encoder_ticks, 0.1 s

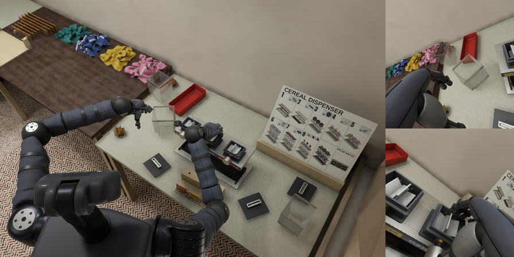R joints 35 14 -21 97 -7 -94 44, 633 -240 215, 11 -6 -99, 86 -49 12, 96, tips 14 -13 123, 21 98 125, 4 98 125, -12 99 122, -28 91 109. L joints 94 25 -95 86 61 -69 66, 651 69 308, 0 0 -100, -100 3 0, 77, tips 15 -1 124, 24 -92 126, 6 -93 126, -10 -40 66, -22 -39 59. Torso joints 734. Base. Camera -196 -320 1337, 61 11 -78, 12 -99 -5
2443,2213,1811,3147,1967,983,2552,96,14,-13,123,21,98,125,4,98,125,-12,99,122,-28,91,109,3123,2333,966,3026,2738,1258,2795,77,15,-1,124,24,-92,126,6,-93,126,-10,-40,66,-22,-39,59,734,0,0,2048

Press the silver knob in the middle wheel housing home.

2437,2212,1810,3149,1964,983,2556,81,15,2,125,21,90,125,4,93,125,-12,97,122,-28,90,109,3123,2333,966,3026,2738,1258,2795,77,15,-1,124,24,-92,126,6,-93,125,-10,-41,65,-21,-39,59,734,0,0,2048
